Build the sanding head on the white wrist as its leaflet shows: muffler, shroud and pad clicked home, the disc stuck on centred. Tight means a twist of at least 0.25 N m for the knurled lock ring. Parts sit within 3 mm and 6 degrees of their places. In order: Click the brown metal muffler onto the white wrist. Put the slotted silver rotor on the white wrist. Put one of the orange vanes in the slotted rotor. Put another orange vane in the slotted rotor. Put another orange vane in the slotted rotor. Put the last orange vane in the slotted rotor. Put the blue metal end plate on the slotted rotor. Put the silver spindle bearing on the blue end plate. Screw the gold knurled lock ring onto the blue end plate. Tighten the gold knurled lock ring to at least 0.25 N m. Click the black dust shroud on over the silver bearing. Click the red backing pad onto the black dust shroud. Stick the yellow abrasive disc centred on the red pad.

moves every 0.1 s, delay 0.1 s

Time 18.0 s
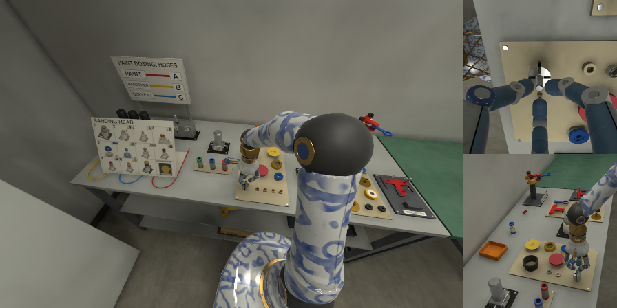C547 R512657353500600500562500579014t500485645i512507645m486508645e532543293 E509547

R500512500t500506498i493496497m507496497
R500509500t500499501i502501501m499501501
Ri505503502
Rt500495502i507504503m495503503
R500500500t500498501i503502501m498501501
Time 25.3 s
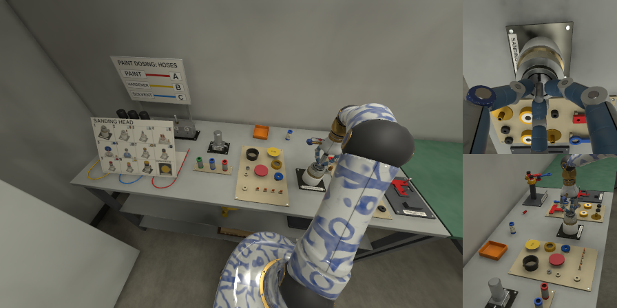C547 R600643368501600498566501575018t500483646i514508646m485508646e561553303 E509547

Rt500499501i502501501
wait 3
R500490500
R499479500t500501500i499500500m501500500
R492469496
R483467492500499500500
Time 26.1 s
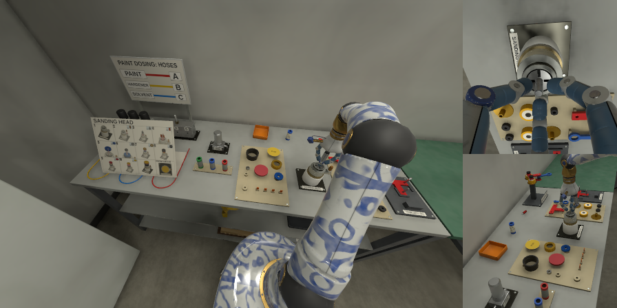C547 R599637368501600498566501575020t500482647i515509646m485509647e560551300 E509547

R470481485
R459501480500499501500
R456517479500499501500
R457525479
R460530481500499501500
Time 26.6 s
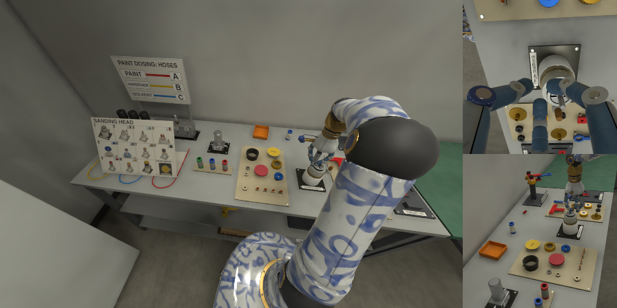C547 R583633360501600499565500576019t500483647i515509646m485509646e552543291 E509547

R461533481
R463535482500499501500
R464536483
R471535486501499500500
R479533489501499500500
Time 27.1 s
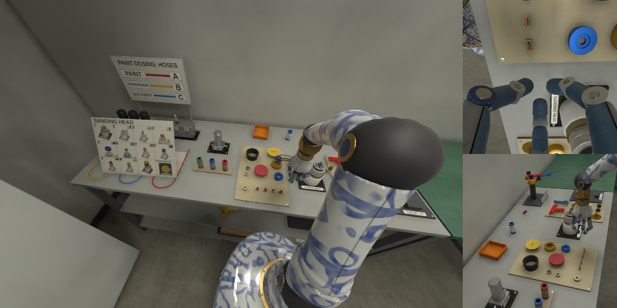C547 R561653349501600499563500577019t500483647i515509646m485509646e545541287 E509547

R489527494501499501500
R496521498
R499511499500499501500
R500504499500499500500
R500500500
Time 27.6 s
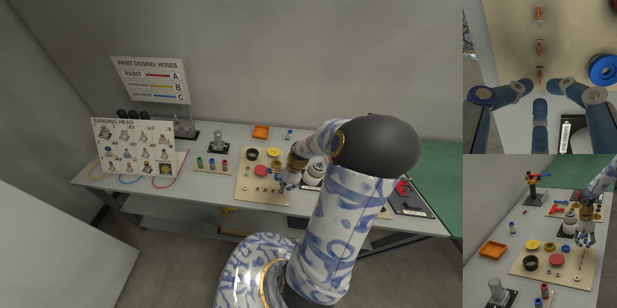C547 R557664347500600500562500579019t500483647i515509646m485509646e546543291 E509547

hold
hold
hold
R500507500t500502499i499499499m501499499e506502504
R501513501t500505498i495496498m506497498e507505509
R501514501t500501500i499499500m501499500
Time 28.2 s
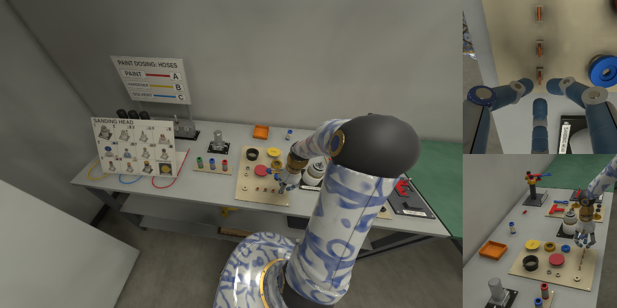C547 R557665347500600500562500579018t500483647i515509646m485509646e547543292 E509547

R500511500t500503499i496498499m504498499
Rt500499501i501501501m499500501
Rt500502499i498499499m502498499
R500500500t500499501i502501501m498501501
Rt500504501i498499501m503499501
Rt500503501
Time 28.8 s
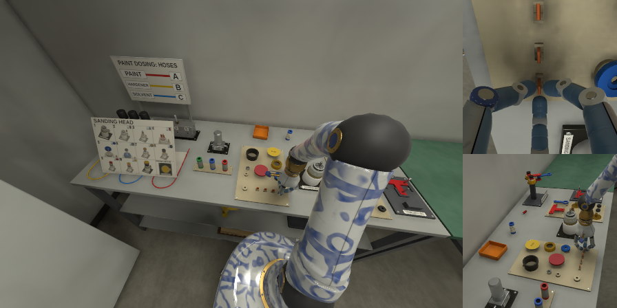C547 R557670347500600500562500579012t500486646i512507646m488507646e548545296 E509547

Rt500505500i497498500m504498500
Rt500506500i496497500m504497500
Ri496497500m504497500
Rt500500499i500499500m504497500
Rt500503498i497498498m502498498
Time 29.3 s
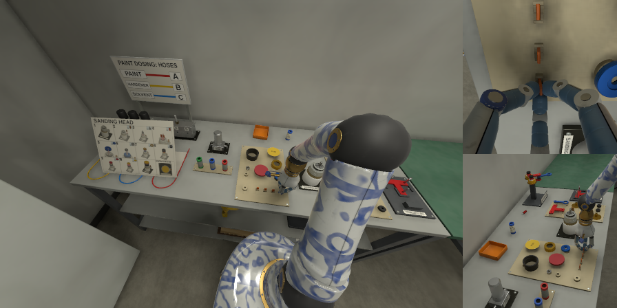C547 R557670347500600500562500579002t500492648i509505647m493504647e548545295 E509547

Rt500507496i493496495m506496495
Rt500510495i489494493m509495493
Rt500508496i490494494m508496495
Rt500506497i493495496m505497497
hold
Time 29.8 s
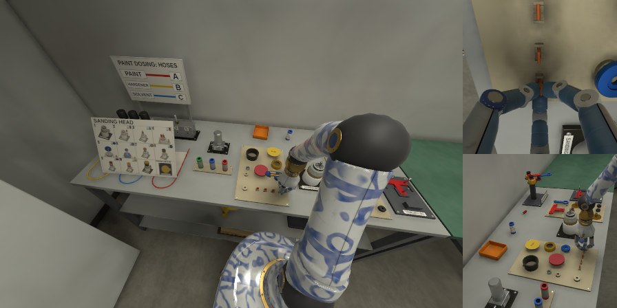C547 R557670347500600500562500579000t500493646i508505646m495503645e548545295 E509547

hold
R500495500
R500489500
R501483501
R504479502500501501500
R508478502500507501500
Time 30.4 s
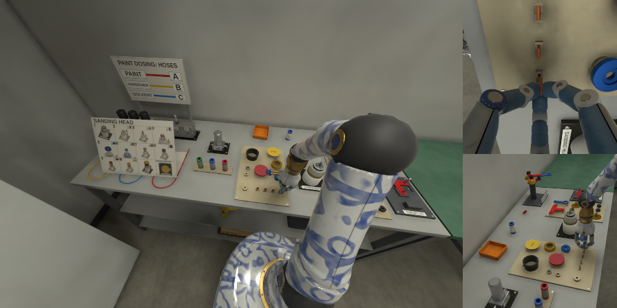C547 R557665347500600500562500579000t500493646i508505646m495503645e547543291 E509547

R512479503500515502500i493494496m505498498
R515480505501519502500
R518482505501519502500
R520483505501519502500
R520484506501520502500
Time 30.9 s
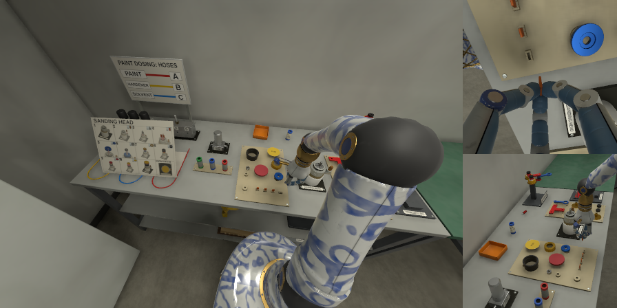C547 R564655349497600502579501561000t500493646i508505646m495503646e548541287 E509547

R520484506501519502500
R520485506501519502500
R521485506501519502500i493493495m504497497
R521485506502519501500
R521485506502519501500
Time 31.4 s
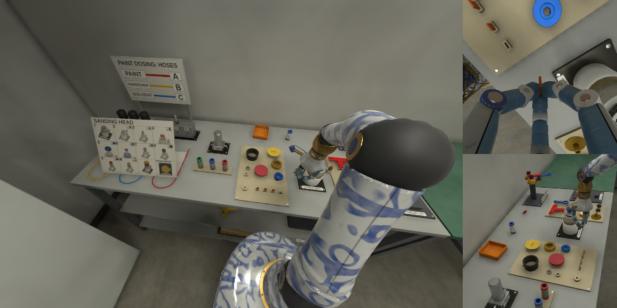C547 R574647353494600505595504529000t500493646i508505646m495503646e550541287 E509547

R521485506502519501500
R521486506502519501500
R520485506502520501500
R520485506502520501500t500508496i492493494m505498497
R521486506502519501500i490492494m506497497
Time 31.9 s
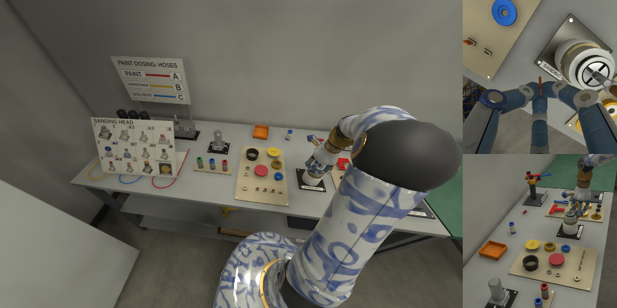C547 R585639356495599510600506494000t500493646i508505646m494503646e551542286 E509547

R522487506502519501500i492493494m505498497
R521488506503519500500i491492494m506497497
R519493506503519500500t500507497i493493495m504498498
R515499505502519500500i492492495m505497498
R509505503502519500500t500508496i491492494m506497497
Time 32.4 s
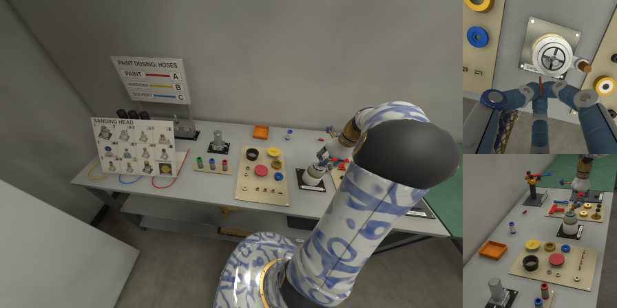C547 R596633360498599516591508460000t500493646i508505646m495503646e553543288 E509547

R503507500502518499500t500509495i489491493m507496496
R500505499502511499500
R499502500
Rt500508496i491492494m505497497
R500500500500500500500t500507497i493493495m503498498
